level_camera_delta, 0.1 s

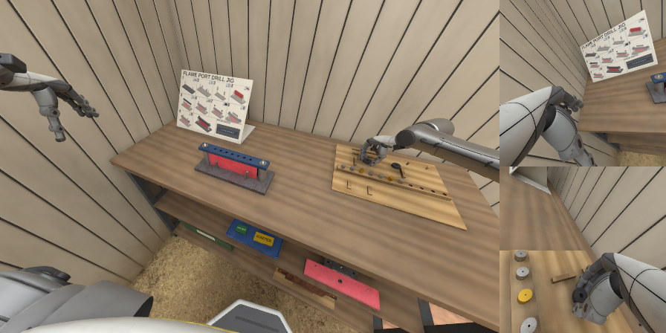R 515 485 543, 0 100 0, -27 0 96, 24, tips 15 28 134, 26 69 135, 7 69 135, -11 44 68. L -459 227 400, 0 100 0, 12 0 -99, 104, tips 9 10 133, 25 -112 135, 6 -113 135, -11 -113 131. Base. Camera 511, 0 69 72, 100 0 0

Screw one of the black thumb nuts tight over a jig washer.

R500495500500500500485t501510498i499493498m500494498r500500498 L500500500 B500500500
